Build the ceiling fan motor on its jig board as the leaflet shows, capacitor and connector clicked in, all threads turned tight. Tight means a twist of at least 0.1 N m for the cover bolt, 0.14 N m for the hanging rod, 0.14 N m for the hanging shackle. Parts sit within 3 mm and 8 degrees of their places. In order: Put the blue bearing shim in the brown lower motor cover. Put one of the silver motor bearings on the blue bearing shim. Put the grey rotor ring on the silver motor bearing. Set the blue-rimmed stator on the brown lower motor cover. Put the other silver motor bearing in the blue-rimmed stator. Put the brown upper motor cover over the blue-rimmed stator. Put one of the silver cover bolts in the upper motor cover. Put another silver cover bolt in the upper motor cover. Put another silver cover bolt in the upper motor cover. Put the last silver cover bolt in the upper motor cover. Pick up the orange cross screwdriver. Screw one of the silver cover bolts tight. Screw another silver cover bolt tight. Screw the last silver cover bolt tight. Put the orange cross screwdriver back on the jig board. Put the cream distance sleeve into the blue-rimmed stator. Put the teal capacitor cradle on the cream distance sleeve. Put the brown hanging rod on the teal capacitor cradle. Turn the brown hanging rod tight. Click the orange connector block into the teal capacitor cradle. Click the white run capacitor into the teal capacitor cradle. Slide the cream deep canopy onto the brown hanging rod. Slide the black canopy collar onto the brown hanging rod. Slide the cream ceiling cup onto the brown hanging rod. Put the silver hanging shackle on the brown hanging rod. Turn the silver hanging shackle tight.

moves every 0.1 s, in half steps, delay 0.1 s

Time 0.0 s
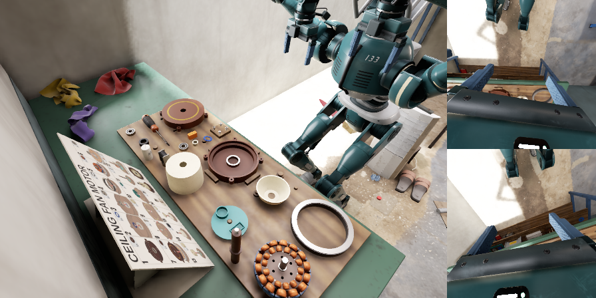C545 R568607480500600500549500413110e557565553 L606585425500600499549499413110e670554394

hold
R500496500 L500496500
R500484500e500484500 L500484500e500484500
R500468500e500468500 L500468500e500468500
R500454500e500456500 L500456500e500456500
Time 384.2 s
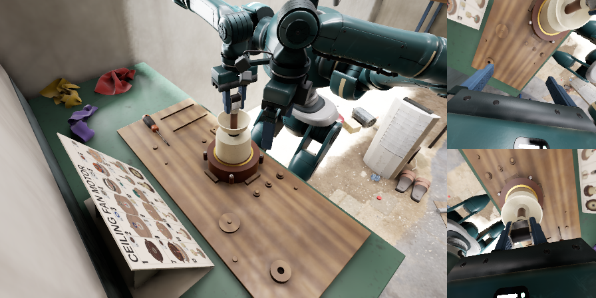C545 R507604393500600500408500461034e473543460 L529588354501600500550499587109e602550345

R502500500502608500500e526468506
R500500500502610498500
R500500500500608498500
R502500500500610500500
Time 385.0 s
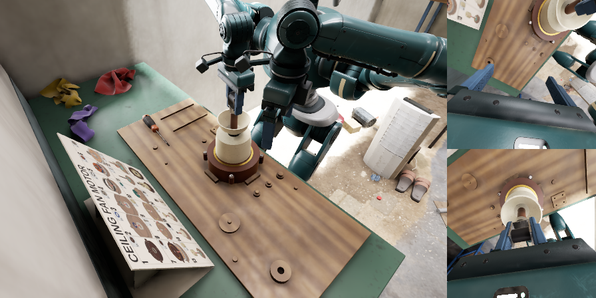C545 R507604393499600500461500592034e484531463 L529588354501600500550499587109e602550345

R502500498500608498500
R500500500500608498500
R500500500500602498514
R500500500500566500500
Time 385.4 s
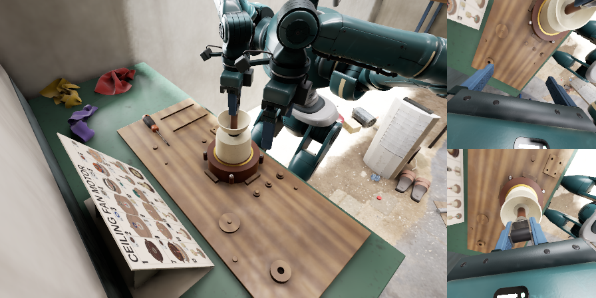C545 R507604393500600500538500593034e492525463 L529588354501600500550499587109e602550345

hold
R500500500500504500500
R500500500500492500500
R500500500500456500500
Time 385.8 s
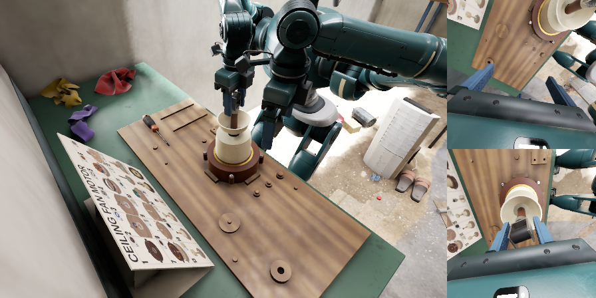C545 R507604393500600500563500578048e495523464 L529588354501600500550499587109e602550345

R500500500500416500500
R500500500500396500500e460522498
R500500500500392500500
R500500500500390500500
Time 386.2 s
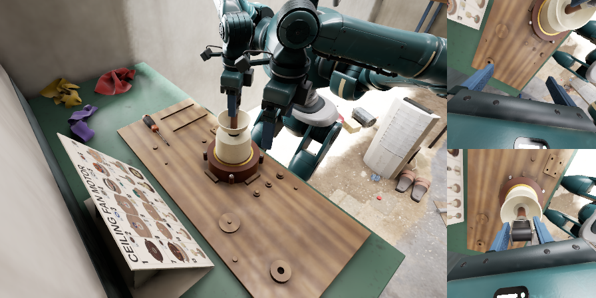C545 R507604393500600500519500598048e489527463 L529588354501600500550499587109e602550345

R498500500500390500500
R498500500498392500500
R500500500498392500500e472526496
R500500500500390500500
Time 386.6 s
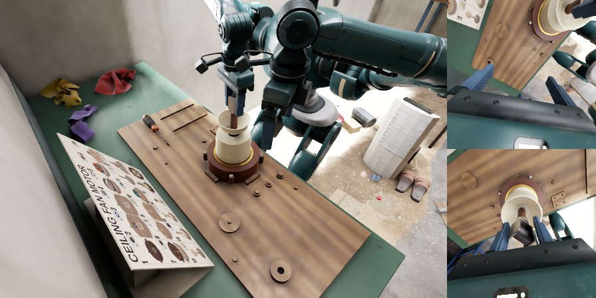C545 R507604393500600500444500583048e481533462 L529588354501600500550499587109e602550345

R500500500500392500500
R500502500500392500500
R500502500500392500500
R500500500500392500500e482526494
